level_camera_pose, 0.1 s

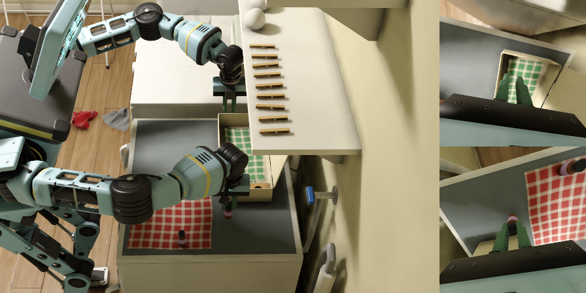R 52 1271 957, -1 100 0, -100 -1 -2, 17. L 57 1231 1340, 1 100 0, 100 -1 2, 15. Base. Camera 1359, 1 73 69, 100 -2 0
R513818489499600500400499498017 L514808585501600500600499502015 B500500500

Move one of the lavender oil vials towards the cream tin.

R519822490500600500400500499009
